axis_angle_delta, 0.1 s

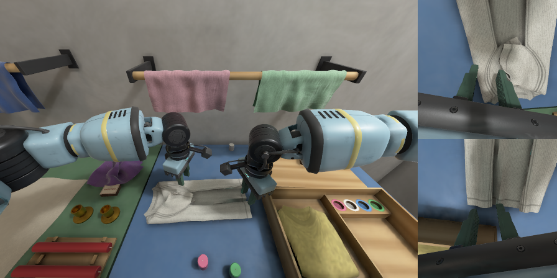R 453 -124 68, -4 1 -100, 94 34 -3, 29. L 520 89 69, 1 0 -100, -94 34 -1, 30. Base. Head 0 38. Camera 215 0 480, 79 0 -61, 0 -100 0

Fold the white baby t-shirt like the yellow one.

right position: -0.2 0.0 0.0; rotation: 0.00 0.00 1.00 2.0
left position: 0.1 -0.4 0.0; rotation: 0.00 0.00 -1.00 1.5
head: 0.0 0.1
